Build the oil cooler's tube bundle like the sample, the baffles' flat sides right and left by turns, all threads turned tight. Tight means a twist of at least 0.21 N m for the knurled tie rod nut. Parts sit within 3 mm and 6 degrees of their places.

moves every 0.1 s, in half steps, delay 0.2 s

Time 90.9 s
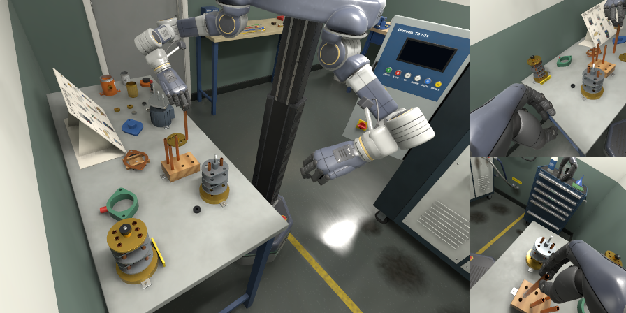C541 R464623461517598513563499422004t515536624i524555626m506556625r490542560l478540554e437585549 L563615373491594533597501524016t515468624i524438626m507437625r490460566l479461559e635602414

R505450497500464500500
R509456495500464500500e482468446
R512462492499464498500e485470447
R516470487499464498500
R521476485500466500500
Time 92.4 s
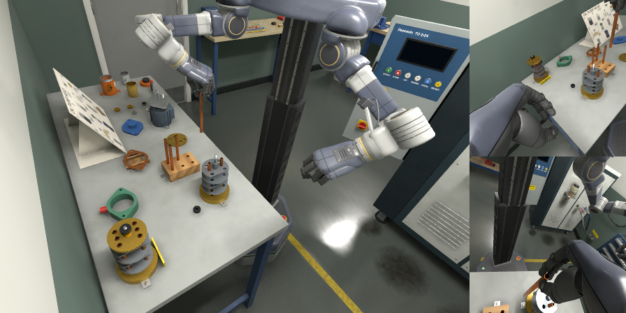C541 R483602444500598521599498513004t515536624i524555626m506556625r490542560l478540554e433570496 L563616373491594533597501524016t515468624i524438626m507437625r490460566l479461559e635603414

R541512466499472498500
R538524469500482500500
R529516474500492500500
R522504482
R513498491497500499500
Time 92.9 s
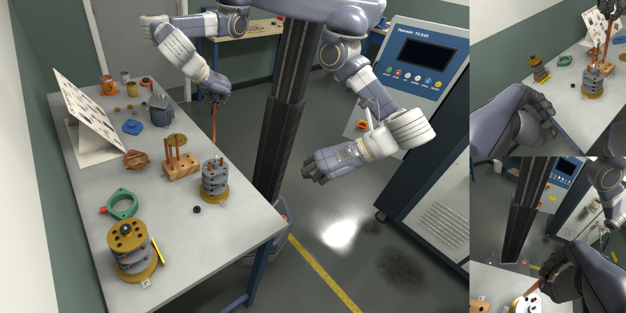C541 R495605432495598519592497540004t515536624i524555626m506556625r490542560l478540554e443566477 L563616373491594533597501524016t515468624i524438626m507437625r490460566l479461559e635603414

R507498496
hold
Rt502506499i499496499r500500499
hold
hold
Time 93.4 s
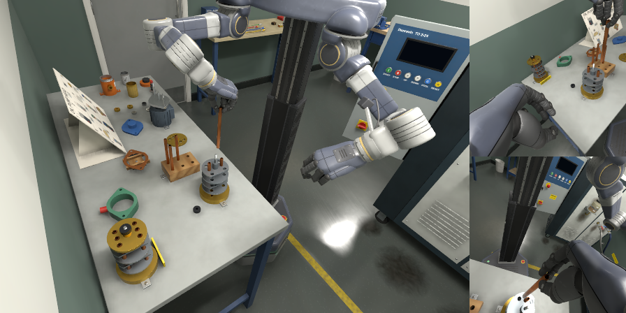C541 R498606429495598518591497541004t515536624i524555626m506556625r490542560l478540554e446567473 L563615373491594533597501524016t515468624i524438626m507437625r490460566l479461559e635603414

hold
hold
hold
R498498505
hold
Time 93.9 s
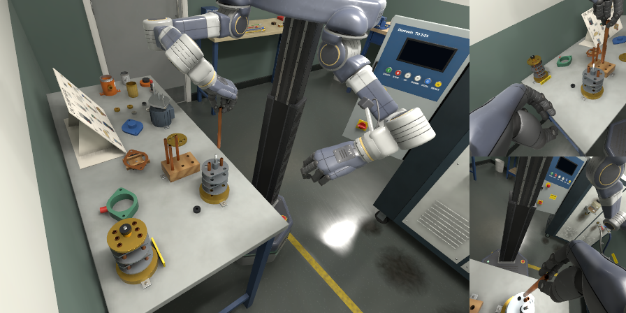C541 R498606429495598518591497540004t515536625i524555626m506556625r490541559l478540554e446567473 L563616373491594533597501524016t515468624i524438626m507437625r490460566l479461559e635603414

hold
hold
R502514504
R503532505501500502500e502512499
R503542505e502514499
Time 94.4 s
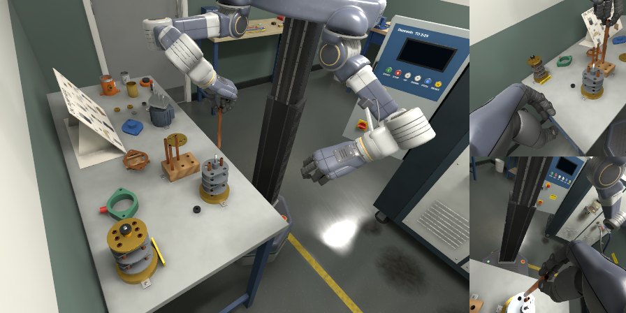C541 R498606429495598518591497540004t515536625i524555626m506556625r490541559l478540554e446567474 L563616373491594533597501524016t515468624i524438626m507437625r490460566l479461559e635603414

R502546504e501518502
R502546504
R500542504499500503500
R500530504t500505498m500498499
R500516504r500500501
